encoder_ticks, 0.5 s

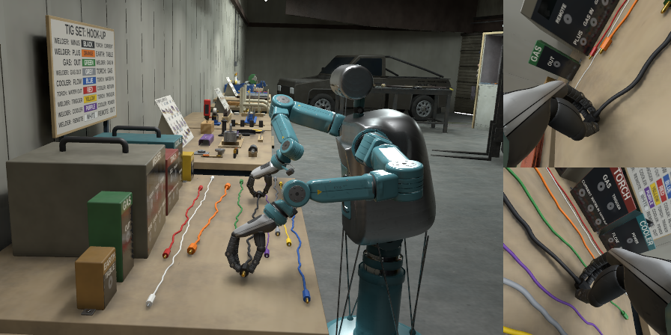R joints 122 12 -117 124 58 -90 111, 477 -72 831, 7 -26 -96, 100 0 8, 16, tips 15 31 124, 24 62 125, 6 62 125. L joints 126 100 -117 93 74 -42 -5, 485 631 831, 7 26 -96, -100 1 -7, 16, tips 15 -30 124, 25 -60 126, 7 -61 125. Torso joints 171. Base. Camera 420 1761 1324, 5 -98 -21, -100 -5 3
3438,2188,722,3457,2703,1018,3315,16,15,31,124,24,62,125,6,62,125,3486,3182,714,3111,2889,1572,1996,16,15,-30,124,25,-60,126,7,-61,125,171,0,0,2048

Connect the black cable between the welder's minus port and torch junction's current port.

3452,2194,738,3460,2722,1013,3303,2,18,56,115,22,50,121,5,50,120,3490,3187,736,3118,2892,1546,1991,1,18,-55,115,22,-47,121,6,-49,120,171,0,0,2048
